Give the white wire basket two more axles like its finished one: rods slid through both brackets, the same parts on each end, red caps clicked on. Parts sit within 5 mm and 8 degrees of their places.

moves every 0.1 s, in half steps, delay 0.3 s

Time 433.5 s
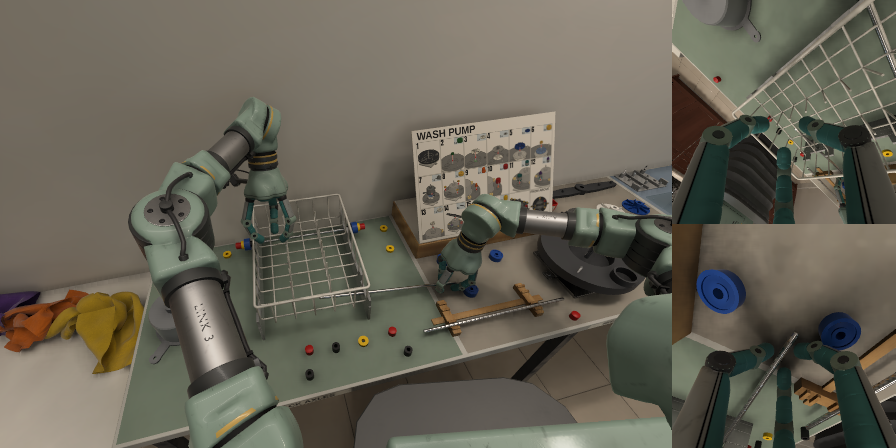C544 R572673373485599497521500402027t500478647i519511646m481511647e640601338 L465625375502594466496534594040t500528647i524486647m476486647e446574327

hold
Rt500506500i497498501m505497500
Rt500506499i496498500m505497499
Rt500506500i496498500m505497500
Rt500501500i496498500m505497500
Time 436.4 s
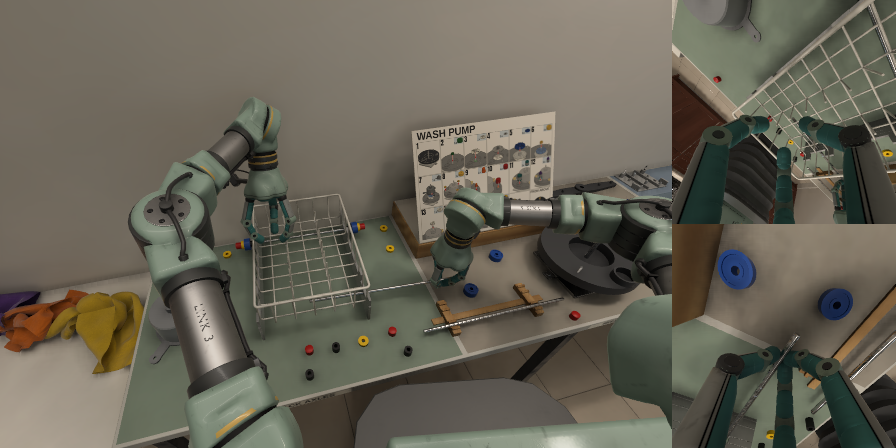C544 R566666371498600499518500402003t500487647i504505646m493506644e631594342 L465625375502594466496534594040t500528647i524486647m476486647e446574327

R425498483
R429498483
R435498486
R445496487
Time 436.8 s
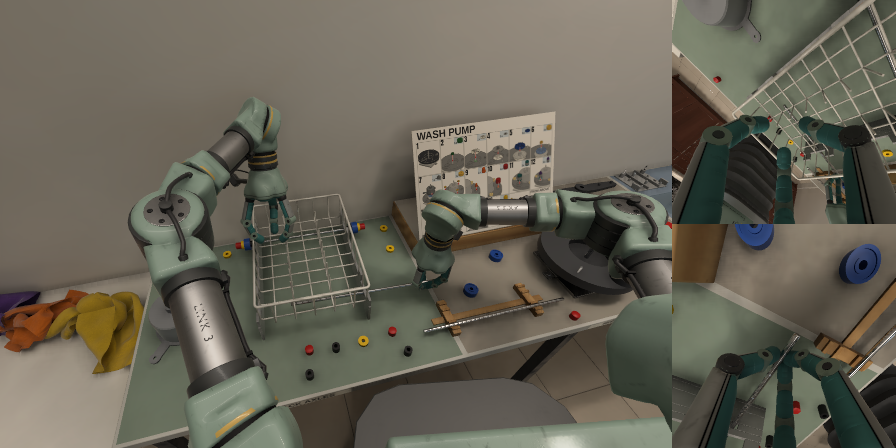C544 R555665369499600499518500402003t500487647i504505646m493505644e621593345 L465625375502594466496534594040t500528647i524486647m476486647e446574327

R459496490
R471498491
R482498494
hold
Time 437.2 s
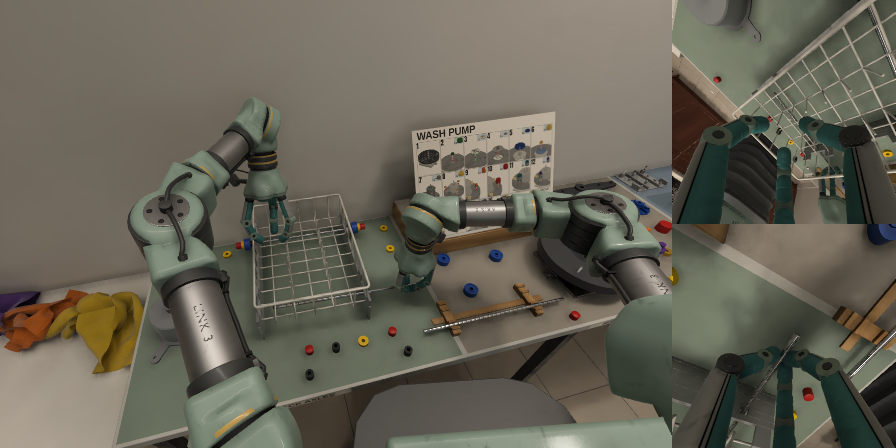C544 R544665367499600499518500402003t500487647i504505646m493505644e612594346 L465625375502594466496534594040t500528647i524486647m476486647e446574327

hold
hold
hold
R498500498500498502500
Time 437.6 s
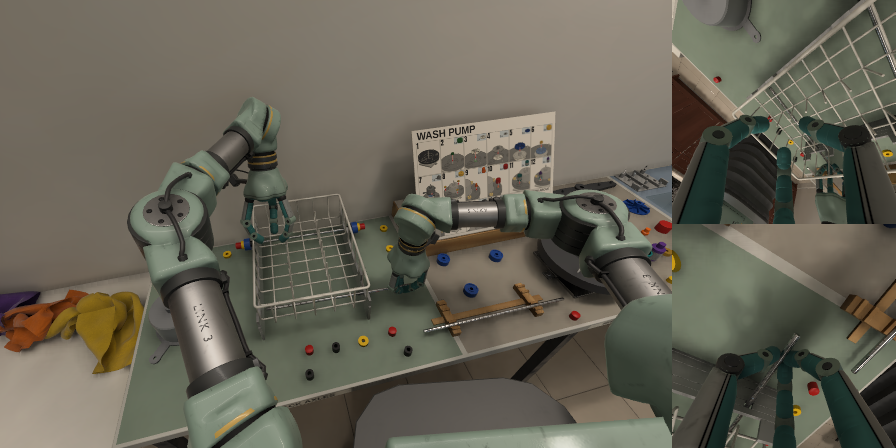C544 R541665366499600500518500402003t500487647i504505646m493505644e609594347 L465625375502594466496534594040t500528647i524486647m476486647e446574327

R496500500500496502500
R492500499
R492498499
R492498497
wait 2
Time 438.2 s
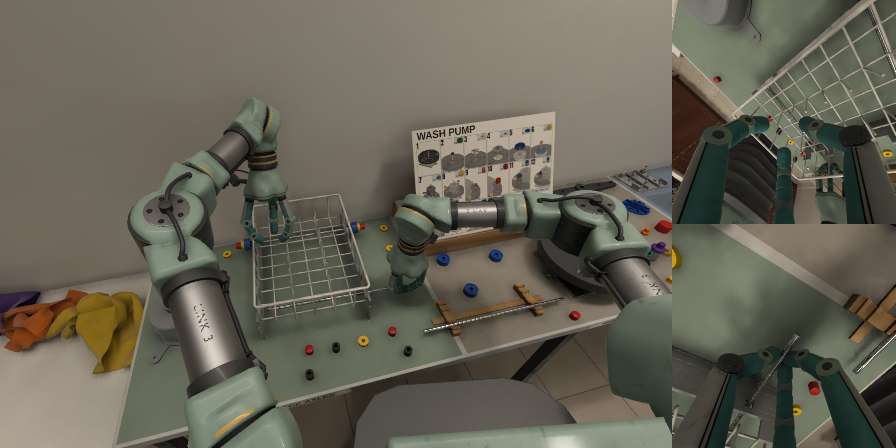C544 R541666367499600499519500402003t500487647i504505646m493505644e608595347 L465625375502594466496534594040t500528647i524486647m476486647e446574327

hold
hold
R496500498500498502500
R490500495
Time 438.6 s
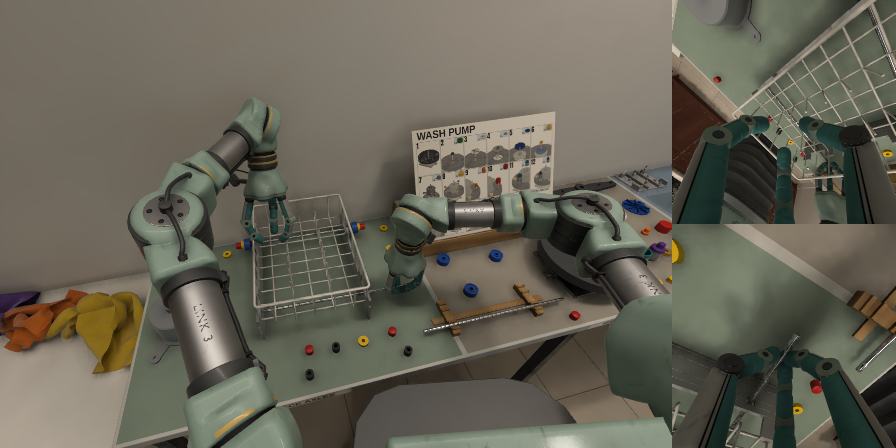C544 R539666367498600499520500402003t500487647i504505646m493505644e607595347 L465625375502594466496534594040t500528647i524486647m476486647e446574327

R488500495
R490498495
R492498495
hold
hold
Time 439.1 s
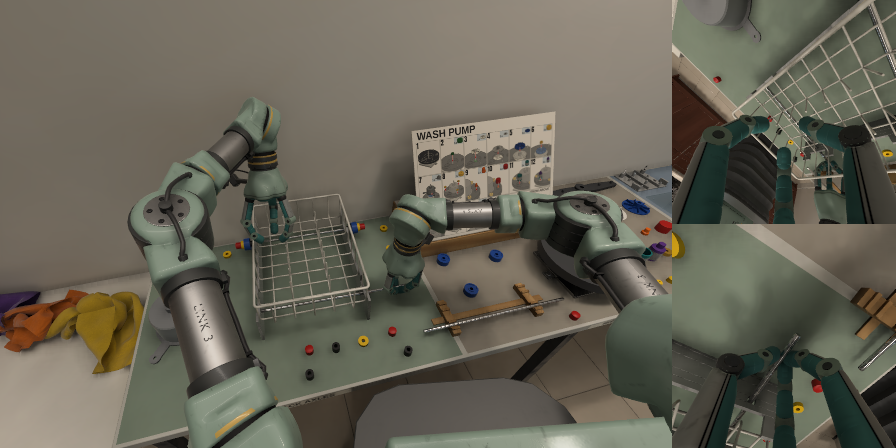C544 R538666366498600499520500402003t500487647i504505646m493505644e606595347 L465625375502594466496534594040t500528647i524486647m476486647e446574327

R502498498
R500498498
R498498498
R496498496
